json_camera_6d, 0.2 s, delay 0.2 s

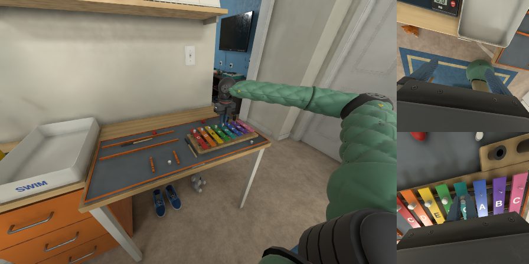R 143 -54 776, 0 83 56, 91 -23 34, 13. L -657 12 254, 0 83 56, 92 -22 33, 110. Base. Head -24 34. Camera 1225, 0 -83 -56
{"right": {"position": [0.143, -0.054, 0.776], "rotation": [-0.405, -0.515, 0.756, 0.914, -0.226, 0.336], "gripper": 0.013}, "left": {"position": [-0.657, 0.012, 0.254], "rotation": [-0.403, -0.513, 0.758, 0.915, -0.224, 0.335], "gripper": 0.110}, "base": [0.000, 0.000, 0.000], "head": [-0.414, 0.590]}

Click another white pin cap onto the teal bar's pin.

{"right": {"position": [0.143, -0.046, 0.782], "rotation": [-0.405, -0.517, 0.754, 0.914, -0.225, 0.337], "gripper": 0.000}, "left": {"position": [-0.657, 0.012, 0.254], "rotation": [-0.403, -0.514, 0.757, 0.915, -0.224, 0.335], "gripper": 0.110}, "base": [0.000, 0.000, 0.000], "head": [-0.414, 0.590]}
